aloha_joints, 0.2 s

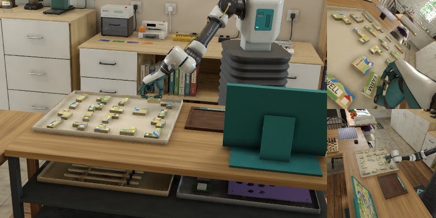R joints 27 35 80 -5 -101 81, 453 -575 45, 0 -1 -100, -9 -100 1, 12, tips 18 27 107, 17 65 108, 6 44 64, -10 41 57, -22 41 51. Torso joints 282. Base. Camera 2340 -663 708, -93 7 -35, 6 100 3
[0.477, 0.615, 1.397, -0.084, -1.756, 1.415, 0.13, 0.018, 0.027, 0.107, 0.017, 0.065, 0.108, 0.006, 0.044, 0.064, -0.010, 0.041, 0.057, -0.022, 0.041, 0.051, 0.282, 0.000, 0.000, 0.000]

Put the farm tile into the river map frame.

[0.419, 0.597, 1.553, -0.054, -1.713, 1.240, 0.00, 0.018, 0.036, 0.103, 0.020, 0.055, 0.104, 0.006, 0.045, 0.063, -0.010, 0.041, 0.057, -0.021, 0.041, 0.051, 0.282, 0.000, 0.000, 0.000]
